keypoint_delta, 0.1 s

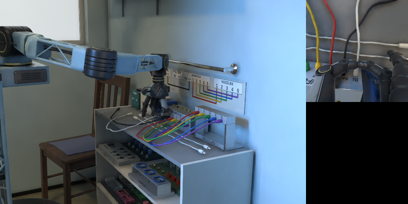R 29 452 1758, 0 100 0, -54 0 84, 0, tips 0 -9 158, 30 94 176, 0 8 160, -30 95 176. Camera 491, 0 21 98, 100 0 0

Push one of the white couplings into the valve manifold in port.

R508499505499500500499500500t500518487i500500501m500472479r500500500
